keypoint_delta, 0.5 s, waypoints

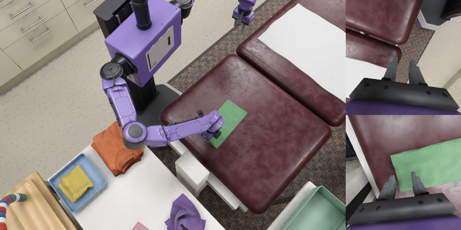R 141 1223 413, 3 100 3, 69 -4 72, 42. L 312 1082 958, 0 100 0, -80 0 60, 32. Base. Camera 2024, -3 92 40, 100 4 0

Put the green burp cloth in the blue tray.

R501521502494498496494502496 L500500500 B500500500
